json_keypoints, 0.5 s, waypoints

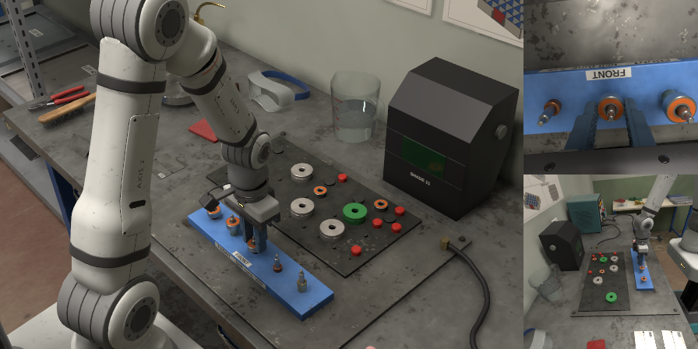R 407 66 958, 0 0 -100, 11 99 0, 28. Base. Camera -208 -612 1823, 55 57 -61, 69 -72 -5
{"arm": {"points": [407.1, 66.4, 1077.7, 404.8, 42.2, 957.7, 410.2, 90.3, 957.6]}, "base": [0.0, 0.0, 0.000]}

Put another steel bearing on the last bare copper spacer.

{"arm": {"points": [410.0, 66.3, 1084.2, 406.9, 36.3, 964.2, 413.7, 96.4, 964.2]}}
